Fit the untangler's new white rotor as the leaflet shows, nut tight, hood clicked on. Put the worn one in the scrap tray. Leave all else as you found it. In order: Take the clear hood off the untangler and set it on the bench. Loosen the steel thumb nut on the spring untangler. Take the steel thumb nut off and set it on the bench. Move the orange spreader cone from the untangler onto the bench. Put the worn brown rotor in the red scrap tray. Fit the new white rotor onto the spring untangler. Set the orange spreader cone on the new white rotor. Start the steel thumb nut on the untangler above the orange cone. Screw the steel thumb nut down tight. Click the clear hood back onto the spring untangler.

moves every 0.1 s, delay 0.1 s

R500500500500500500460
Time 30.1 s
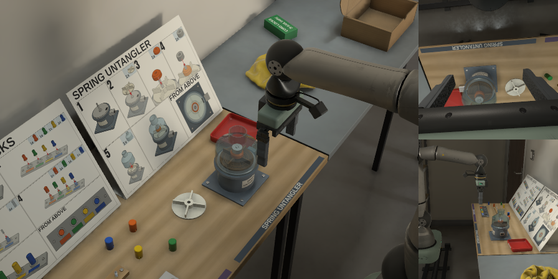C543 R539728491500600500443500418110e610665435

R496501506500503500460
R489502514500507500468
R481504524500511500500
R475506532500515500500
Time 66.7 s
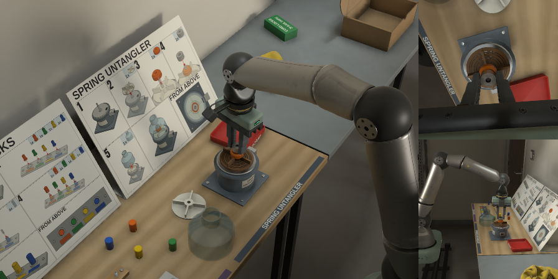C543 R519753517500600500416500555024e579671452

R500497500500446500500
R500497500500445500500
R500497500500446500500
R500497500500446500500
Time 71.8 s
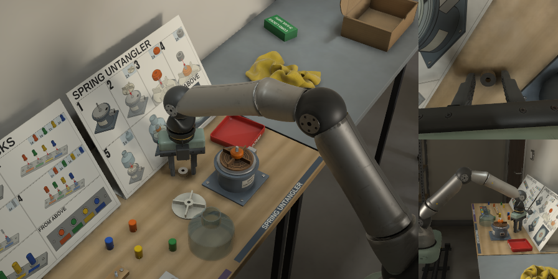C543 R486779523500600500599500511042e558690476

R500458500
R501452499
R504451499
R513456498
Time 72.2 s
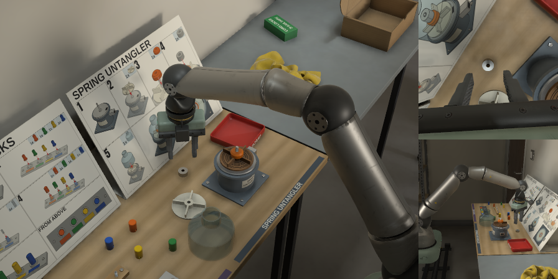C543 R486760523500600500599500511048e561686473

R527466495
R540479492
R546491491
R549498491
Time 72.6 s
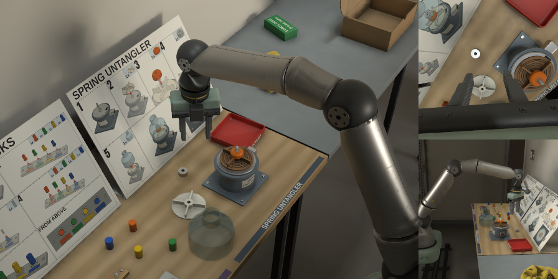C543 R502747520500600500599500511048e574676466

R549500491
R539507492
R522520496
R509525499
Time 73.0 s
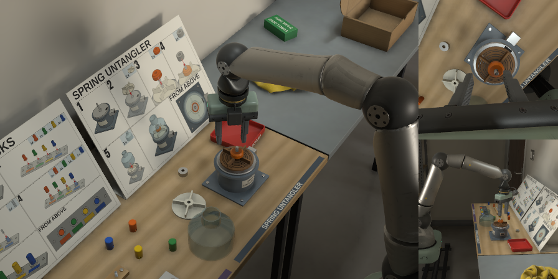C543 R518749517500600500599500511048e585670458

R503520500
R500512500
R499506500
hold
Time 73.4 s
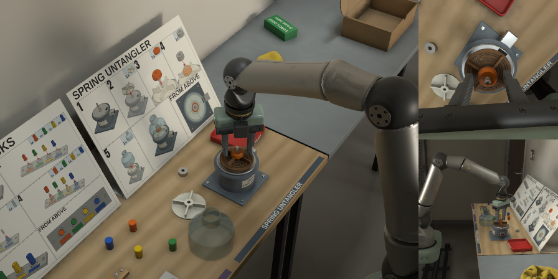C543 R519757517500600500599500511048e584671459

hold
R500500500500500500460
R500500500500500500460
R500500500500500500460
